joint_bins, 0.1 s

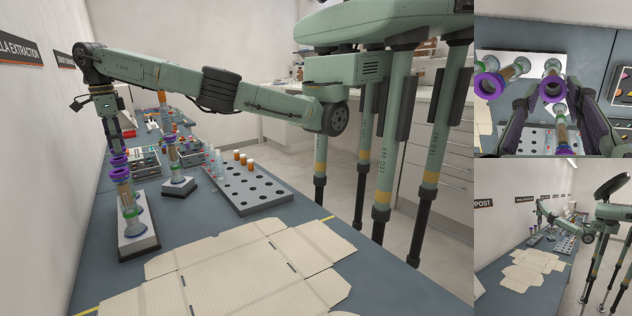R joints -10 109 84 55 77 106 -52, 825 -204 1005, 0 0 -100, 8 -100 0, 42. Torso joints 608. Base. Camera 758 586 1200, -34 -87 -36, -91 40 -8

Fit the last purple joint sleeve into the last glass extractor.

128 128 128 128 128 128 128 117 128 128 128 128
